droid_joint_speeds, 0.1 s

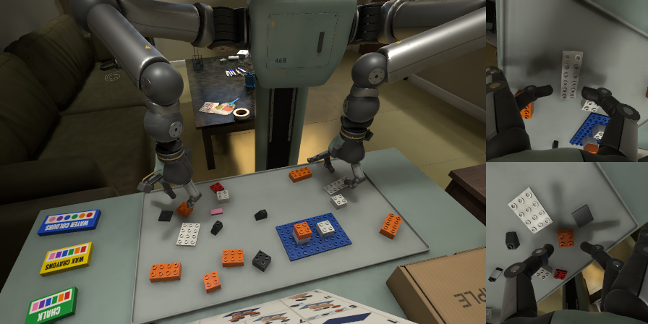R joints 120 54 -130 108 -73 11 -98, 492 -355 63, -2 -4 -100, -54 -84 5, 42, tips 0 -31 145, 23 103 129, 0 29 146, -23 103 129. L joints 106 25 -112 122 -70 4 33, 417 90 38, 0 0 -100, 88 47 0, 41, tips 0 31 129, 23 -99 133, 0 -28 130, -23 -99 132. Torso joints 629. Base. Camera 937 -195 560, -76 1 -65, 4 100 -3

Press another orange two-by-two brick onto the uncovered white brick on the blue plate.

[-0.07, 0.01, -0.01, 0.02, 0.05, -0.06, 0.02, 0.66, 0.000, 0.000, 0.000, 0.000, 0.000, 0.000, 0.000, 0.000, 0.000, 0.000, 0.000, 0.000, 0.00, 0.00, 0.00, 0.00, 0.00, 0.00, 0.00, 0.67, 0.000, 0.000, 0.000, 0.000, 0.000, 0.000, 0.000, 0.000, 0.000, 0.000, 0.000, 0.000, 0.000, 0.000, 0.000, 0.00]
